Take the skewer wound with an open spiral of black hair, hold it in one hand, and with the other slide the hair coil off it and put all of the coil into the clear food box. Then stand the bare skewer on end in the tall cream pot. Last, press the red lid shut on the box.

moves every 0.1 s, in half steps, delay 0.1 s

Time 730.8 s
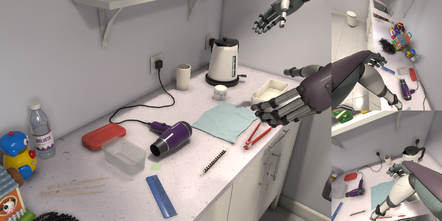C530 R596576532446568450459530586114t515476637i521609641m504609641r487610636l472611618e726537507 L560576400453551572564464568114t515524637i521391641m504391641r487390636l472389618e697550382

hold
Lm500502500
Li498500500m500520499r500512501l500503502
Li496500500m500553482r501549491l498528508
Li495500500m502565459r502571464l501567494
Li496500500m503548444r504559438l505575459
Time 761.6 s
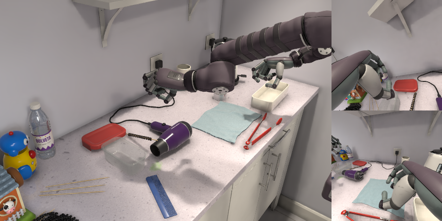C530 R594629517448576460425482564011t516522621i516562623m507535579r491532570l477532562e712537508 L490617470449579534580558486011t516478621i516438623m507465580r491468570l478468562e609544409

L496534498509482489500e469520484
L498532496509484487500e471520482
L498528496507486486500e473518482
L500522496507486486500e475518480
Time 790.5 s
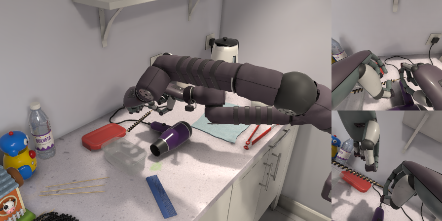C530 R488645496439577519433438540000t517534621i518546623m507536573r491534563l478533557e630622459 L483636484526582551589500454009t516476622i516440623m507465580r491468570l478468563e574580403

R502508498 L513548519512500495500t500497499i500504498m500500499r500500499l500500499
R504500502502498500500 L516546521508500497500t501500500i500501500m500500501r500500501l500500501
L518540525506500498500t500498499i500503499m500500499r500500499l500500499
L516530525t500502500i500499501m500500501r500500501l500500501
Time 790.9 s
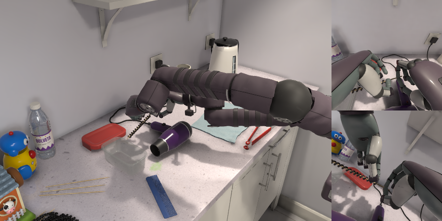C530 R488647495441578522430437535000t517534621i518546623m507536573r491534563l478533557e630624460 L485645488529577556589500454003t516472621i516443622m507465579r491468570l478468562e572584402

L514524523t500498499i500503499m500500499r500500499l500500499
L511514515500500500500t500501501i500499501m500500501r500500501l500500501
Li500500501
Rt500504499i501495497m500500498r500500499l500500499
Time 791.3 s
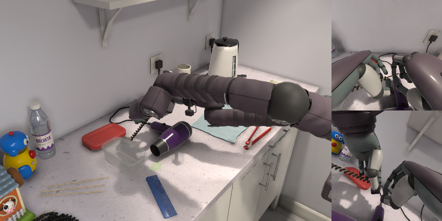C530 R488647496441578522430437535000t517533621i518546623m507536573r491534563l478533557e630624460 L487649492530576557589500454002t516472621i516443622m507466579r491468570l478468562e571586403

hold
Rt500506498i501493496m500501497r500501497l500501498
hold
Rt501507497i502492495m500501497r500501497l500501497
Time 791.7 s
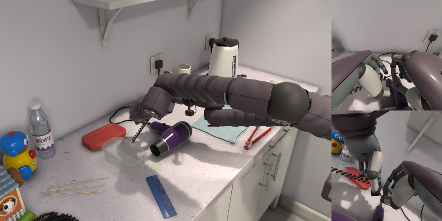C530 R488647496441578522430437535000t517533622i518545623m507536571r491534562l478534556e630624460 L487650492530576557589500454004t516473622i516442623m507465580r491468570l478468563e571586403

hold
Rm500501497r500501498l499501498
hold
Lt501495500i501505500
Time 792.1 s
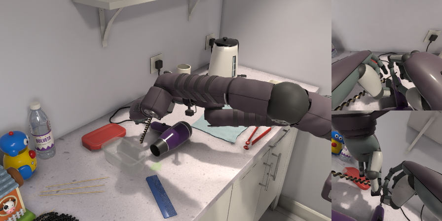C530 R488647496441578522430437535000t517533622i521545623m507537567r491536559l477535553e630624460 L487650492530576557589500454004t516473622i516442623m507465580r491468570l478468563e571586403

Lt500496499i500504498m500499499r500500499l500500499
Lt501493497i501507496m500500497r500500496l500500497
Lt501489496i502510494m500500496
L502496500t501489496i502510495m500500496r500500496l500500497
